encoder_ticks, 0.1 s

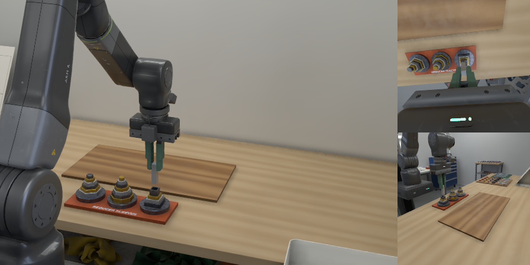R joints 2 34 98 0 48 -1, 493 -84 926, 1 0 -100, -2 -100 0, 12. Torso joints 461. Base. Camera -599 -496 1476, 90 25 -37, 28 -96 3
2075,2433,3160,2047,2594,2031,12,461,0,0,2048

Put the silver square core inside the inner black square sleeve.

2077,2435,3170,2046,2583,2019,0,461,0,0,2048
